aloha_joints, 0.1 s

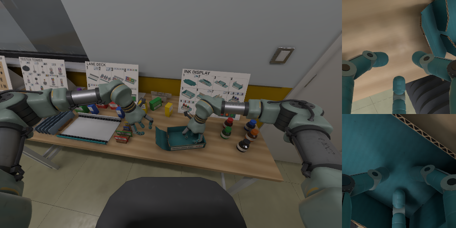R joints 83 34 -99 101 -117 82 -54, 484 -114 860, -1 17 -99, 13 -98 -17, 31, tips 0 -23 146, 20 12 147, -21 12 147. L joints 91 42 -97 107 -109 82 -42, 486 141 939, 3 -26 -96, 14 -95 26, 35, tips 0 28 147, 21 -12 147, -21 -12 147. Torso joints 374. Base. Head 0 44. Camera 105 1 1413, 72 0 -69, 0 -100 0
[1.587, 0.733, -1.691, 1.860, -1.911, 1.432, -0.731, 0.25, 0.000, 0.028, 0.147, 0.021, -0.012, 0.147, -0.021, -0.012, 0.147, 1.451, 0.586, -1.734, 1.754, -2.048, 1.439, -0.949, 0.22, 0.000, -0.023, 0.146, 0.020, 0.012, 0.147, -0.021, 0.012, 0.147, 0.374, 0.000, 0.000, 0.000, 0.003, 0.765]

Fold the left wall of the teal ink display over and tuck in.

[1.511, 0.768, -1.671, 1.848, -1.894, 1.343, -0.795, 0.18, 0.000, 0.026, 0.146, 0.017, -0.010, 0.145, -0.016, -0.009, 0.145, 1.421, 0.587, -1.738, 1.743, -2.055, 1.414, -0.949, 0.28, 0.000, -0.022, 0.147, 0.023, 0.016, 0.149, -0.028, 0.018, 0.151, 0.373, 0.000, 0.000, 0.000, 0.003, 0.765]
